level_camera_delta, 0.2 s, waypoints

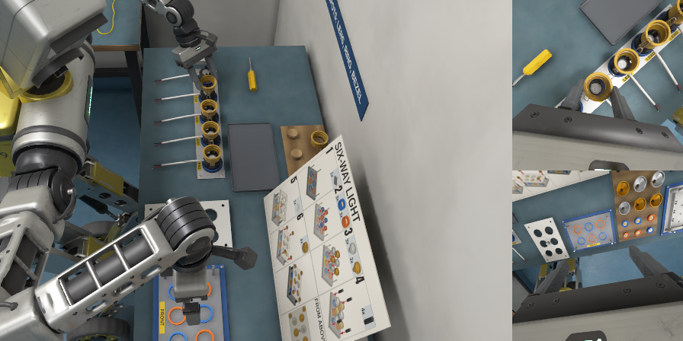R -50 770 287, 0 100 0, 11 0 -99, 110. L -69 999 976, 34 90 -28, -74 8 -67, 47. Base. Camera 1081, 6 83 56, 100 -7 0

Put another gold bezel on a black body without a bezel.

L500503503499500500496
